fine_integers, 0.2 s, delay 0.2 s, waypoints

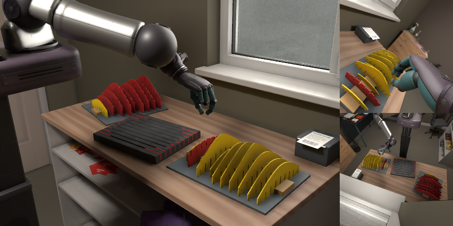R 507 -186 207, 4 -20 -98, 32 -93 20, 10, tips 15 34 124, 23 59 126, 6 59 125, -10 40 66, -22 39 60. Base. Camera -292 -932 632, 61 70 -37, 74 -67 -4
50747,-18644,20660,28961,4748,92,995,1482,3416,12435,2339,5872,12559,601,5949,12502,-1036,4020,6600,-2153,3910,6009,0,0,0

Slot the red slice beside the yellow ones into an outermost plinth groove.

54170,-15911,13854,28929,895,77,1018,1460,3462,12380,2395,5859,12565,599,6006,12549,-974,3948,6631,-2148,3906,5915,-4,19,0
